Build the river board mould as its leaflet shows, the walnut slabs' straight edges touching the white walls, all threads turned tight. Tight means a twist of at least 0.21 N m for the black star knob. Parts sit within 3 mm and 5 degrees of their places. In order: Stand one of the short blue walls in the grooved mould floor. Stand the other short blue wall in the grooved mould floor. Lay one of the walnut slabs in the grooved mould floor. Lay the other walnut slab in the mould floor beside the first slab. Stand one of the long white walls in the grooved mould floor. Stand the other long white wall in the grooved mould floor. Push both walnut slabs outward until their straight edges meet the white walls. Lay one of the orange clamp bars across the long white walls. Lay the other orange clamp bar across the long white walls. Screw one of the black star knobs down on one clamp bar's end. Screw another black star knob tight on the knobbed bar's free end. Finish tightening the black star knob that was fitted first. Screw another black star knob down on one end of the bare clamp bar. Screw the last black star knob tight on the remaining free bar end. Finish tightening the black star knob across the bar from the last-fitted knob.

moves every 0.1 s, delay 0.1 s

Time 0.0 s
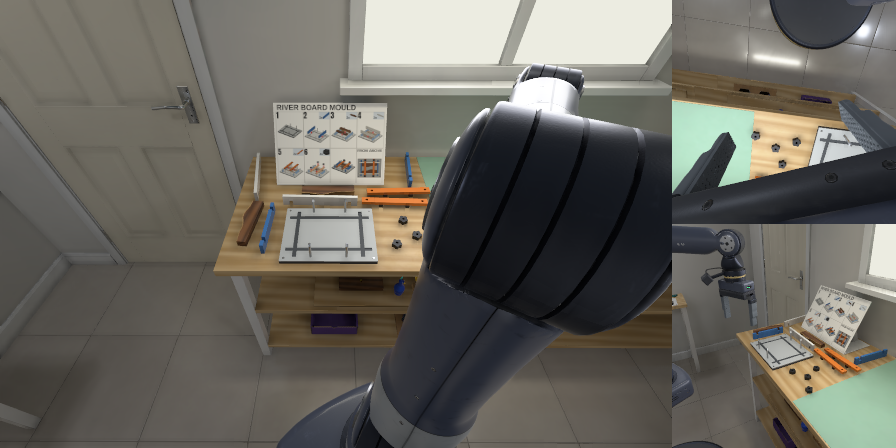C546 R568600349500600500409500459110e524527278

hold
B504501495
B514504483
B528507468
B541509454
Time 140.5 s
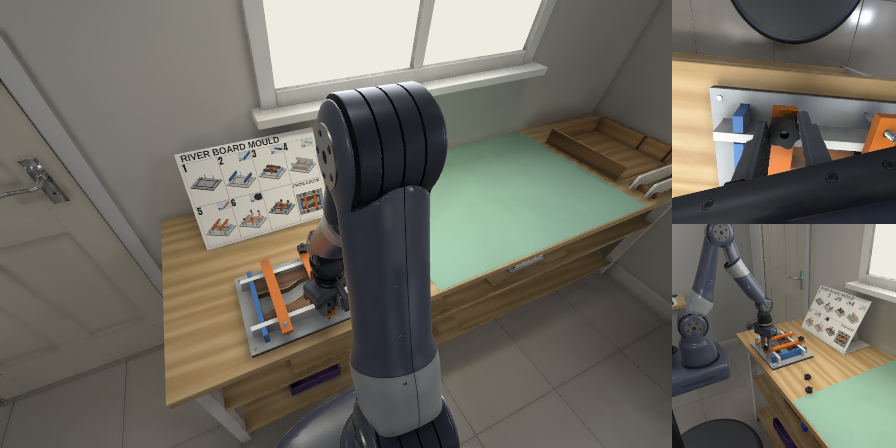C546 R495670345500600500411500453030e508536309

R501499501500553500500
R501499502500552500500
R501499502500553500500
R501499502500553500500
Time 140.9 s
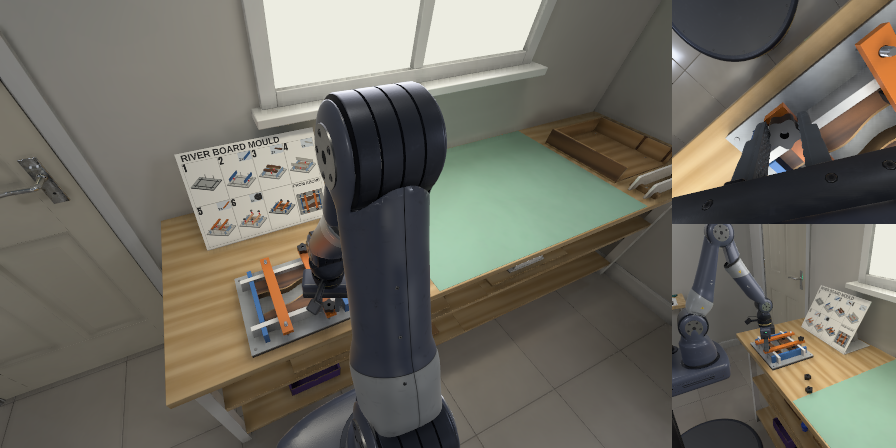C546 R495670345500600500404500529030e508536309

R502499502500553500500
R502499501500553500500
R502499501500553500500
R502499501500553500500
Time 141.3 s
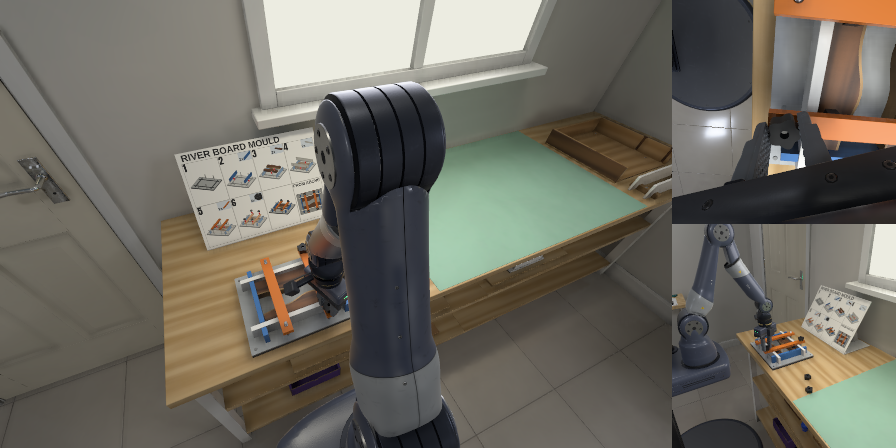C546 R495670345500600500453500588030e508536309

R503499501500550500500
R503499501500545500500
R503499500500532500500
R503499500500515500500
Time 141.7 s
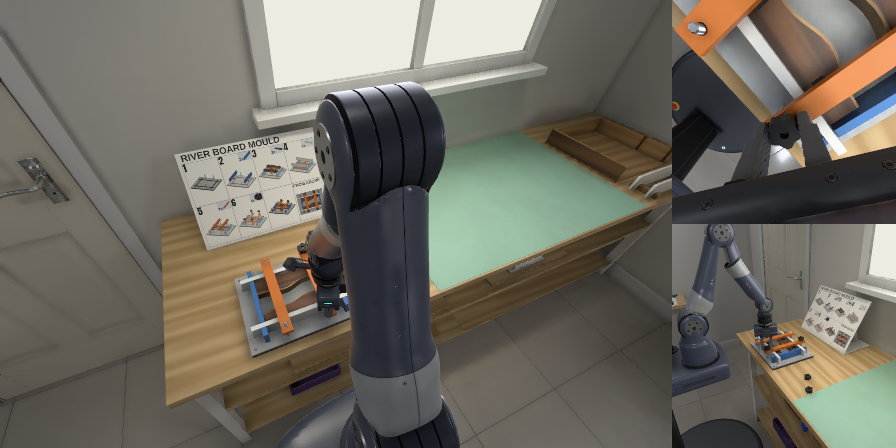C546 R495670346500600500513500599031e508536309

R501499500500505500500
hold
hold
R501499500500501500511
hold
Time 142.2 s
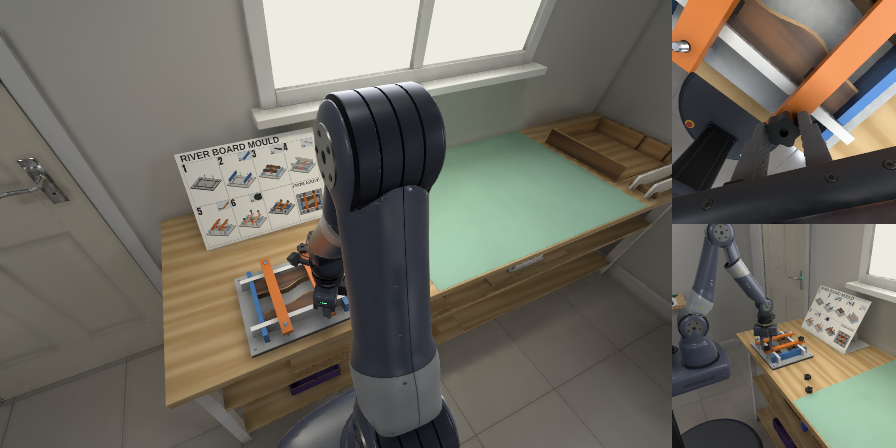C546 R495670346500600500516500599031e508536309

hold
hold
R501494500
R502483501500499500500
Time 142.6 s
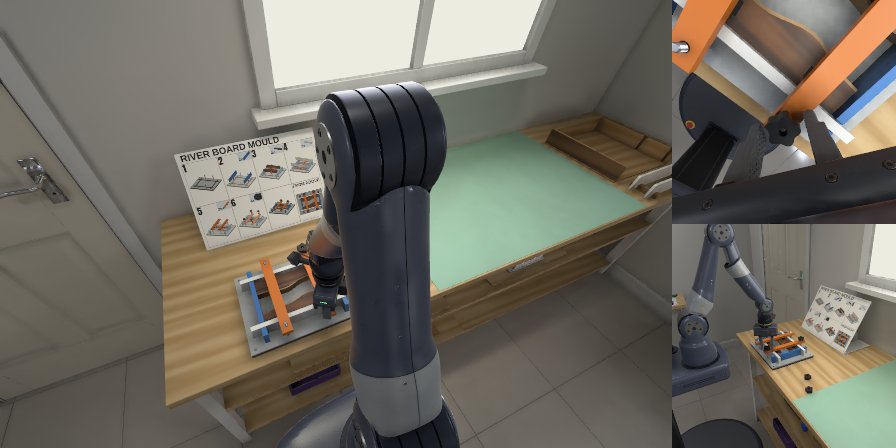C546 R496669346500600500517500599042e508535308

R510477509500489500503
R523479522500472500500
R534486533500459500500
R538494536500454500500
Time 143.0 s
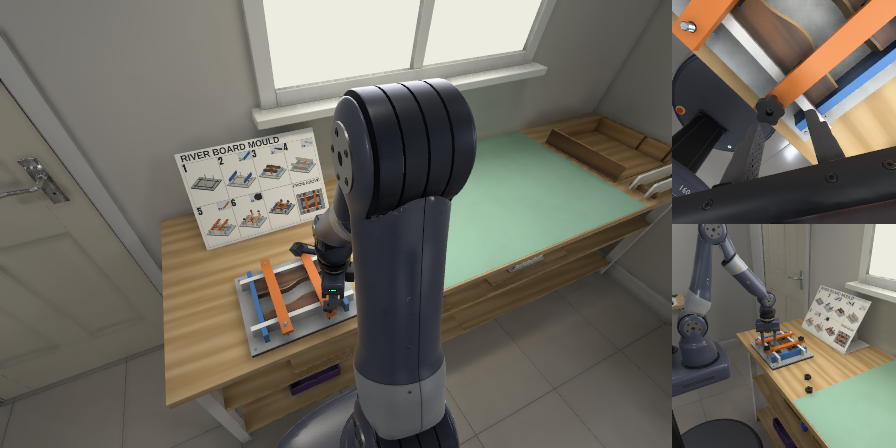C546 R504660354500600500481500598045e514534305

R539499537500452500500
R540500538500451500500
R540500538501452499500
R540500538501451499500
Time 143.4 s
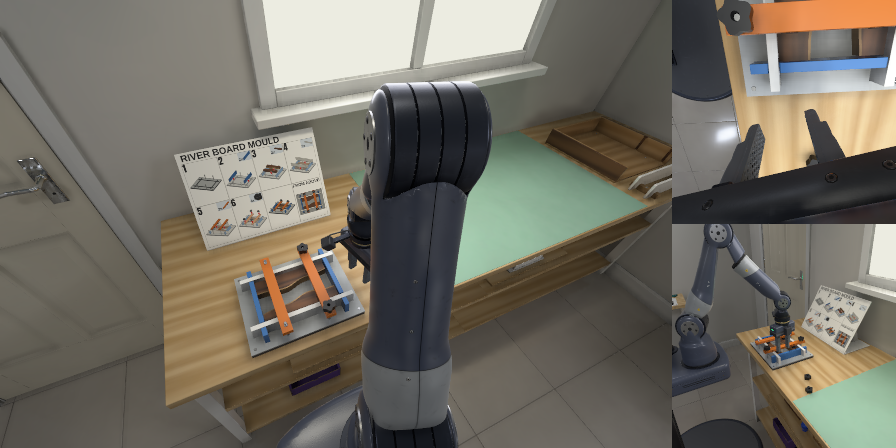C546 R519660368499600499427500569045e521538315

R540501538501451500500
R539503538501452500500
R533514532501459499500
R522531521500472499500
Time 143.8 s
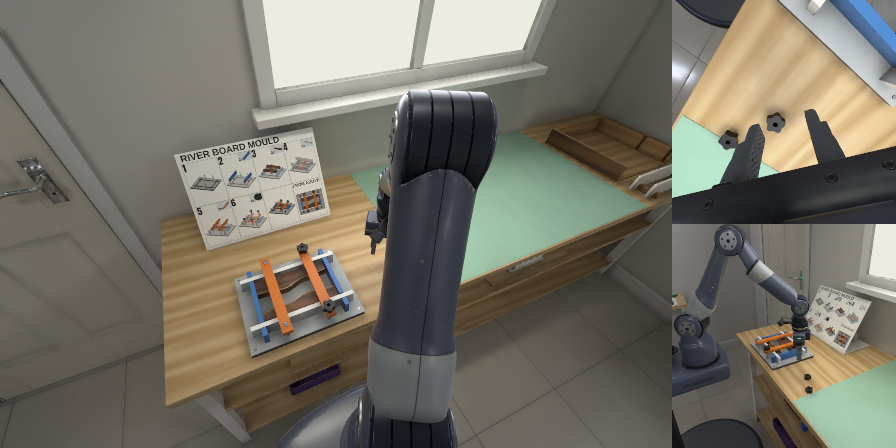C546 R536661384499600500400499504045e529545326

R512538511500484499500
R504534503
R500523500
hold
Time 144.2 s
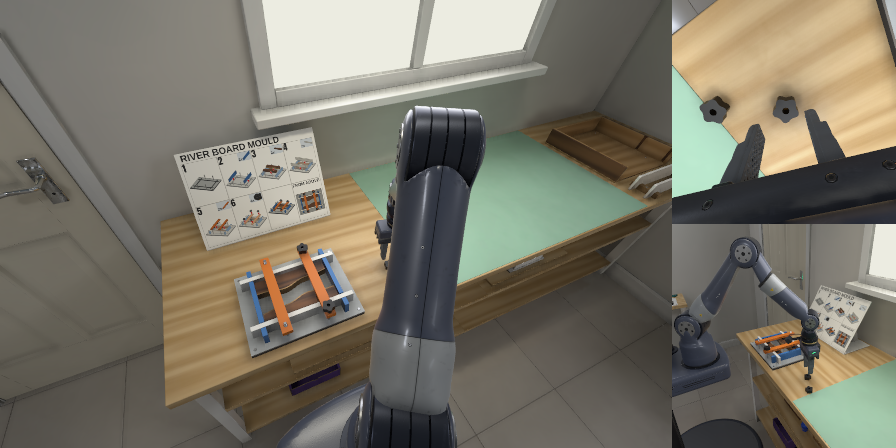C546 R540676388500600499401500484045e531554335

R500501499
hold
hold
hold
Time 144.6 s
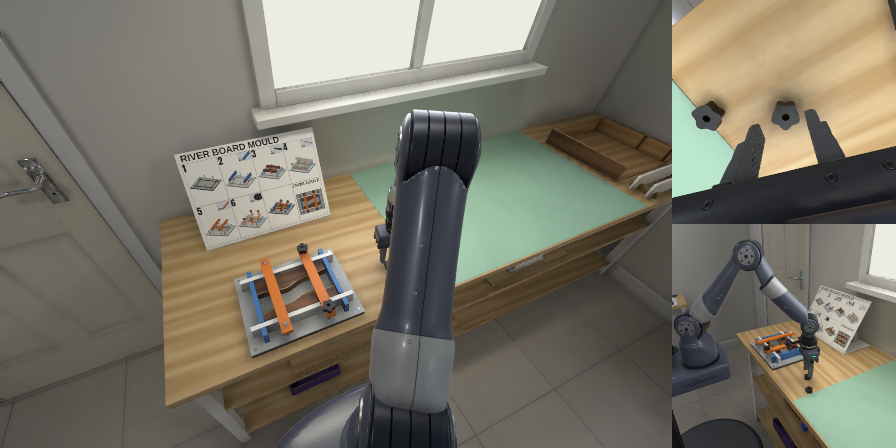C546 R540677388500600500401500484045e531554335

hold
R499499499
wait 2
R500500499
hold
R500501499
R500508499
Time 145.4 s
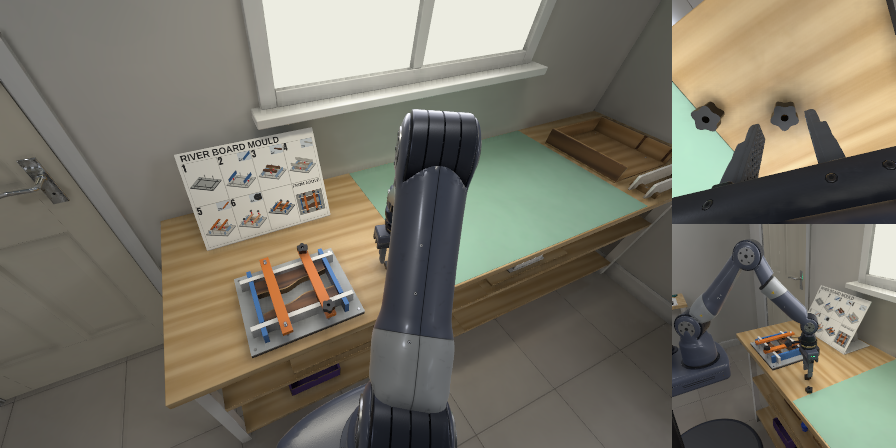C546 R540678388500600500401500484045e531554336

R499516499500499500500
R499518499
R500514499
R501508500
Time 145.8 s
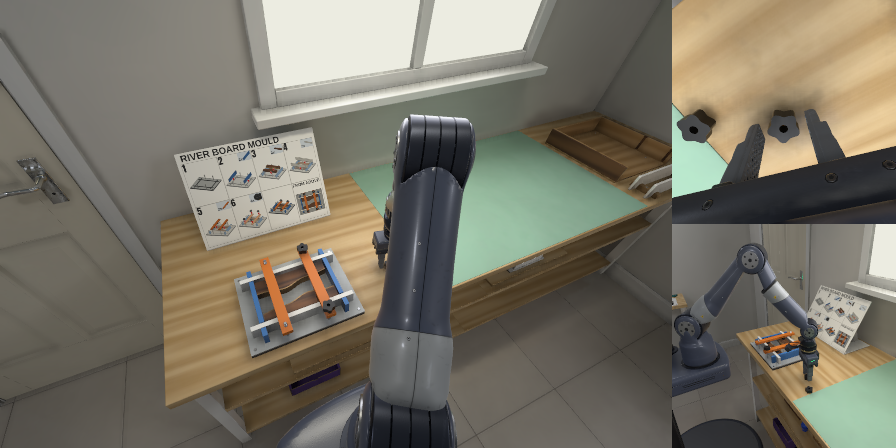C546 R540684388500600500401500483045e531558339

hold
R500500499
R500500499501500500460
R500499499501500500460
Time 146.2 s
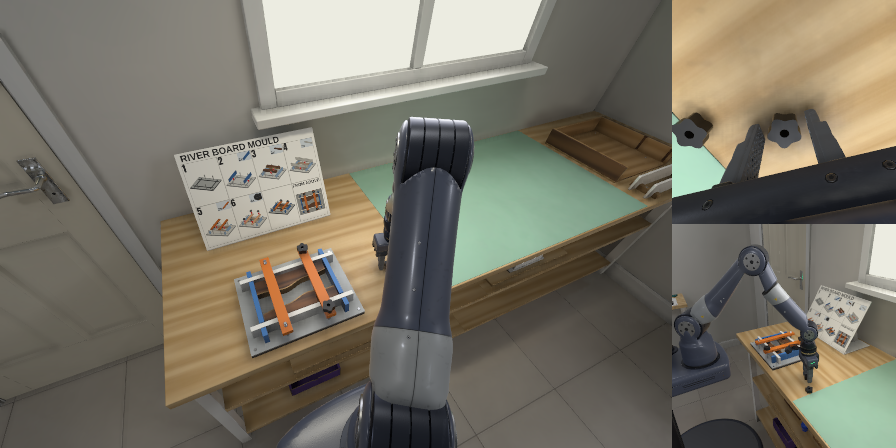C546 R540685388500600500401500483036e532558340

R500499499500500501460
hold
R500500500500500500500
hold
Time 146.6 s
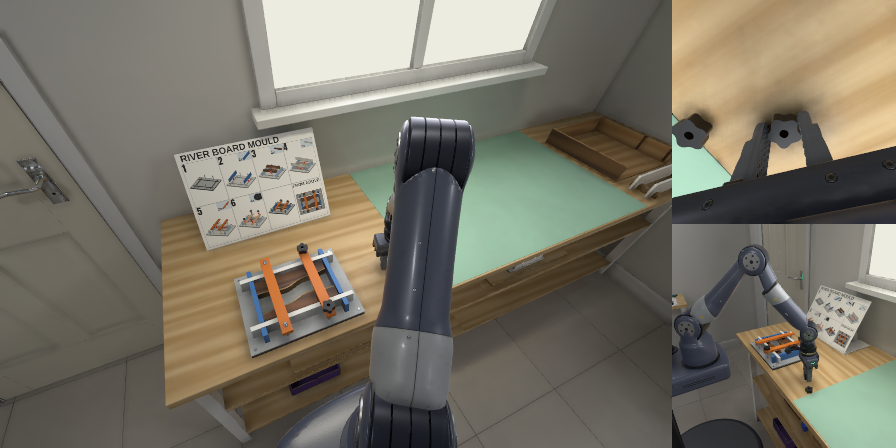C546 R540685388500600500401500484031e532558340

hold
R500499499
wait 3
R500488499
R500474499500499500500
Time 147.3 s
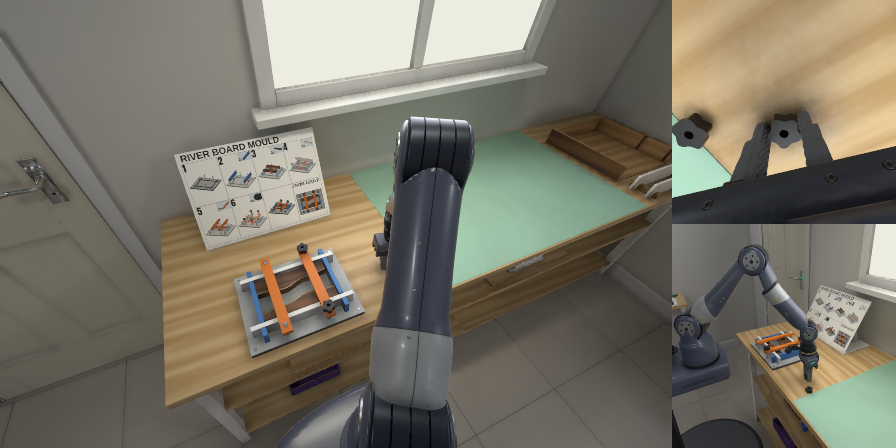C546 R540682388500600500401500483031e532557338

R496460499500496500500
R490454498500489500500
R475461497500474500500
R461474496500460500500
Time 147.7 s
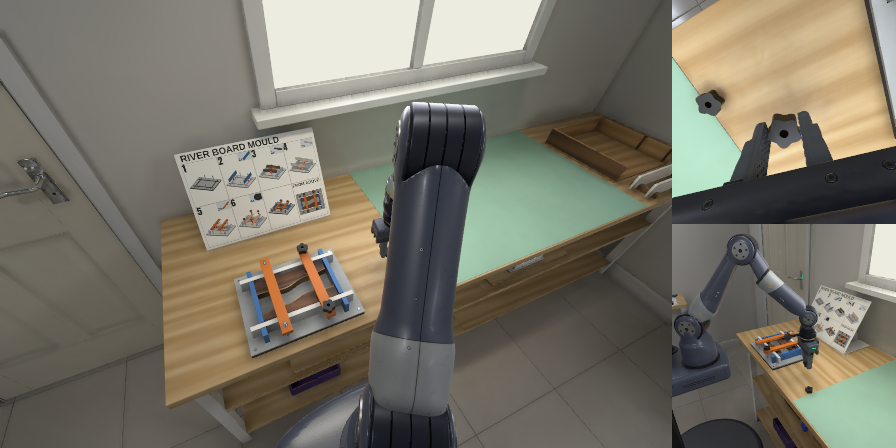C546 R534666388500600501407500464031e527547329

R454486496500453500500
R452493495500450500500
R452497495500450500500
R452499495500450500500
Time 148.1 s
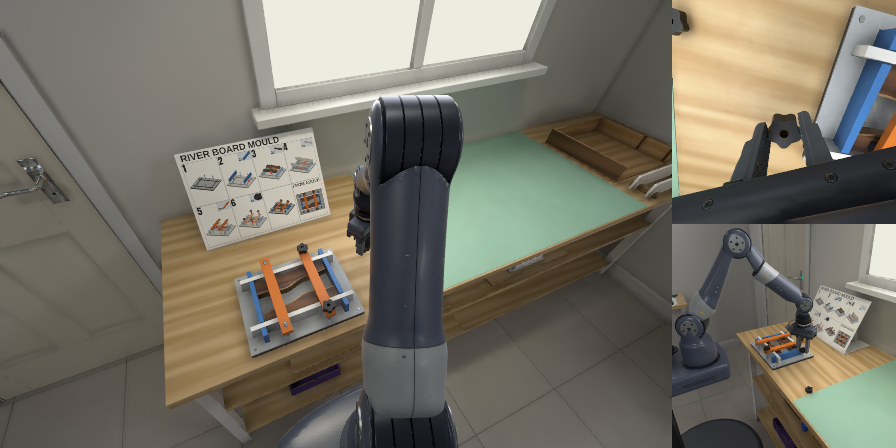C546 R512662386500600500463500407031e517545326

R452500495500451500500
R452500495500450500500
R452499495500450501500
R452499496500449501500
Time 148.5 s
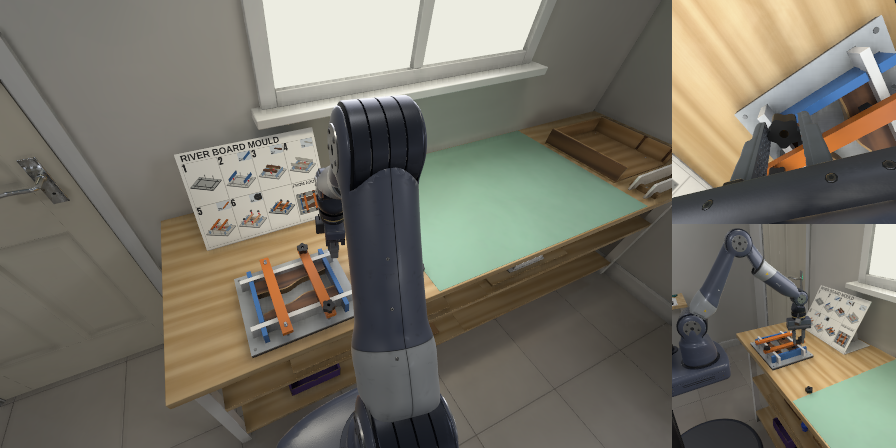C546 R493662384501600500528500404031e508545325

R453499496500450501500
R452499495500450500500
R453500495500450500500
R453500495500450501500
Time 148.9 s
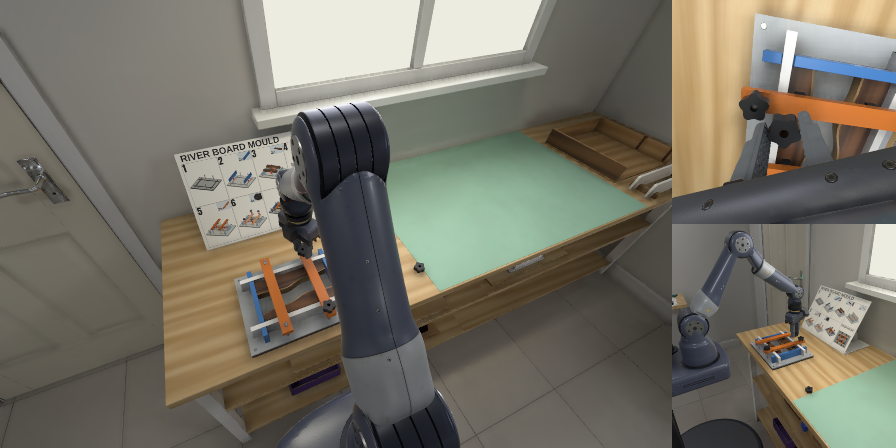C546 R470662383501600500591499459031e497548325

R454501495500451501500
R457502495500454501500
R466505496500464500500
R477507497500475500500
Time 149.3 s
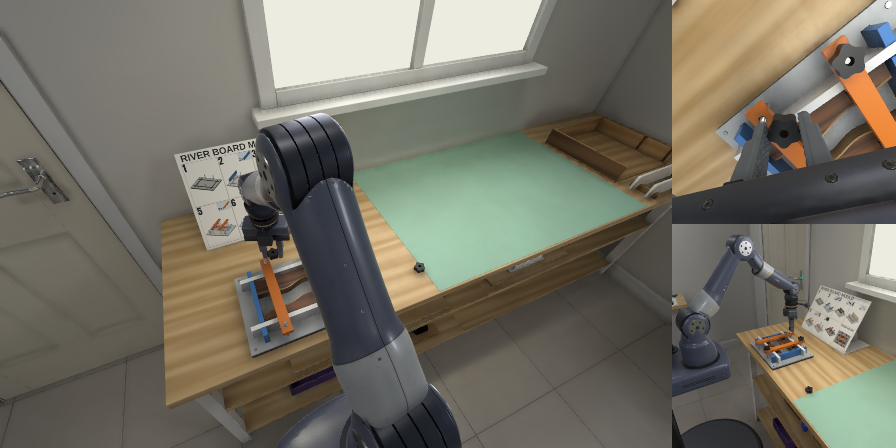C546 R453664381501600500598499517031e488552325

R488505499500487501500
R497501500500496501500
hold
hold
hold
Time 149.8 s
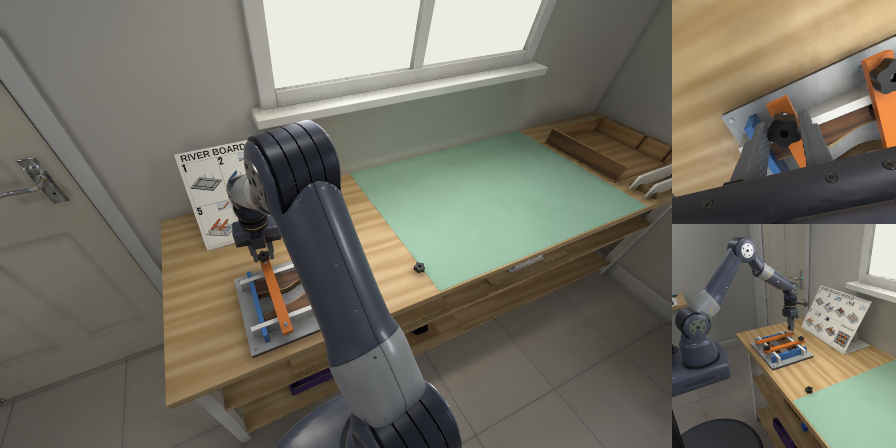C546 R451665381501600500597500525031e486553326

hold
hold
R502499500
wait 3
R500501499
R500502500
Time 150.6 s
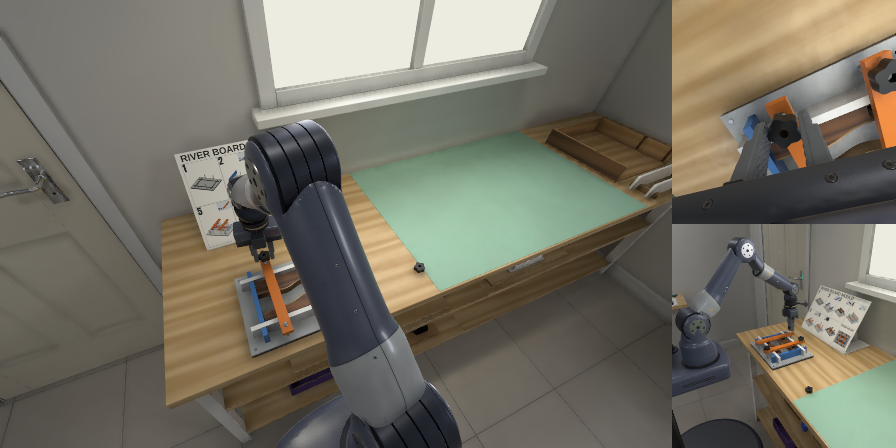C546 R451665381501600500597500525031e486553326

R500504500
R501505500
R501507499
R501507499500503500500
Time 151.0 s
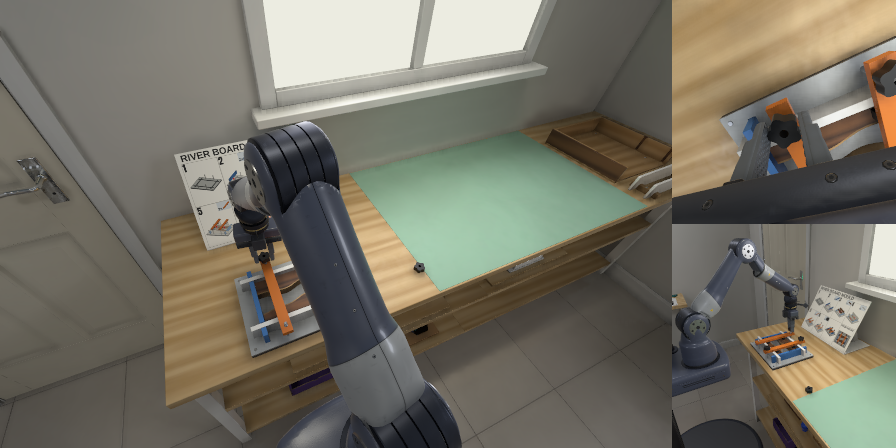C546 R451667381500600500597500525031e486555327

R501504499500516500500
R502500500500531500500
R502500500500543500500
R502500500500549500500
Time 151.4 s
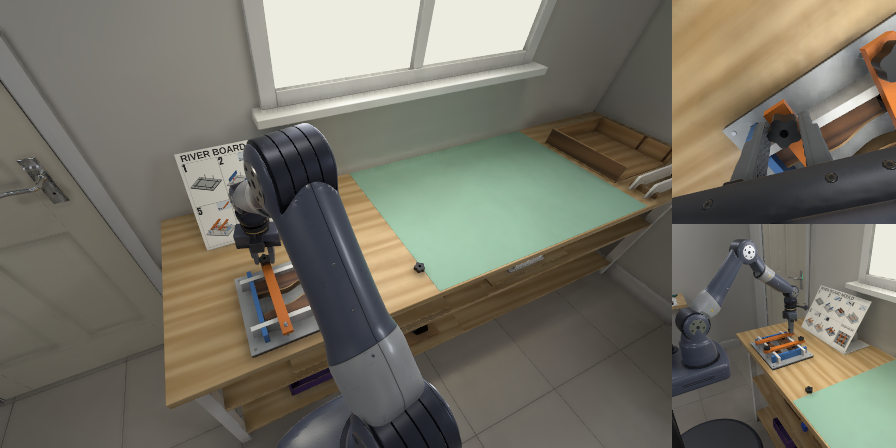C546 R451669381500600500600500493031e485555327

R502500500500552500500
R502500500500552500500
R502500500500553500500
R502500500499553500500
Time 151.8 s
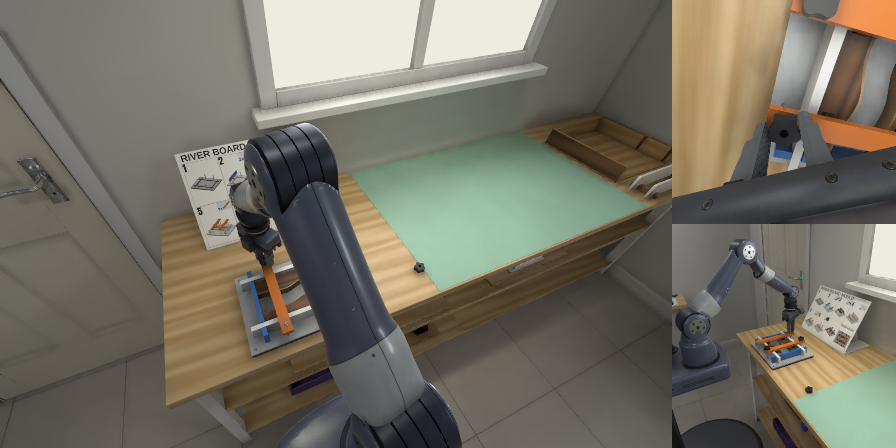C546 R451669381500600500567500425031e486555327

R502500499499552500500
R502500499499553500500
R502500499499553500500
R502500499499552500500
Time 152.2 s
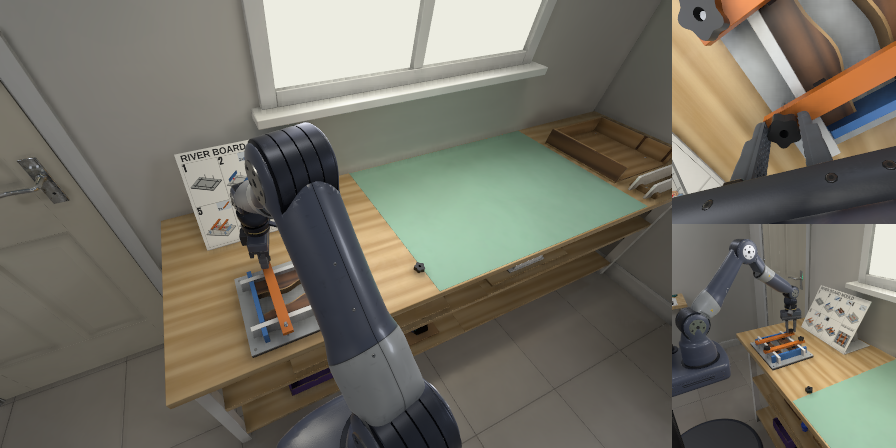C546 R451669381499600500494500400031e486555327

R502500499499552500500
R502500499499552500500
R502500499499553500500
R502500499499552500500
